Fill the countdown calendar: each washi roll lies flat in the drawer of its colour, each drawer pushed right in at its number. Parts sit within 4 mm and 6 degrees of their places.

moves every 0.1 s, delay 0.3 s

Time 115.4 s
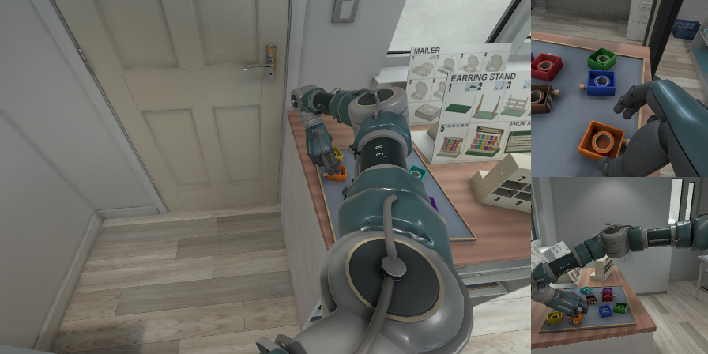C548 R556632383550586495490500401059t515510625i524584625m506584625r490540566l479539560e554561339 E450548

R500510498
R500514498
R500517498
R500517498t500503500i500497500m500497500
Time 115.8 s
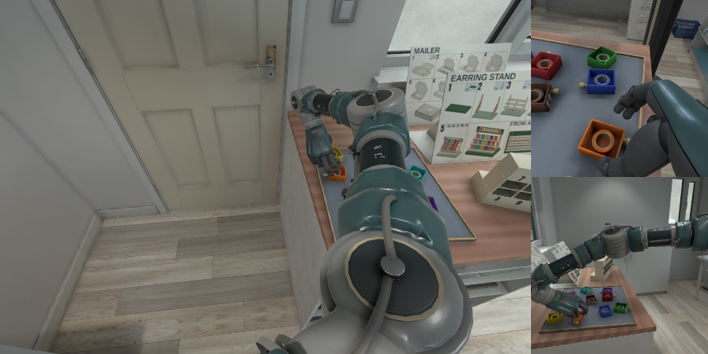C548 R556633383550586495490500401059t515510625i524584625m506584625r490540566l479539560e554562340 E450548

R500512498t500508500i500492500m500492500
R501507498t500501500i500499500m500498500
Rt500507499i500497500m500497500r500500499l500500499
Rt500501500i500498500m500498500r500501500l501500500
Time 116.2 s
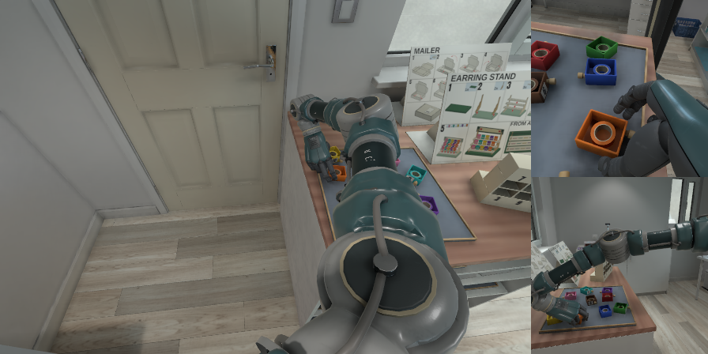C548 R556640383550586494490500401056t515511625i524582625m506582625r490540566l479539560e550565340 E450548

Rt500504500i500495500m500495500r500500501
Rt500499500i500495500m500499500r500500501
Rt500502500i500499500m500499500
Rt501512498i500496499m500496499r500500498l500500499
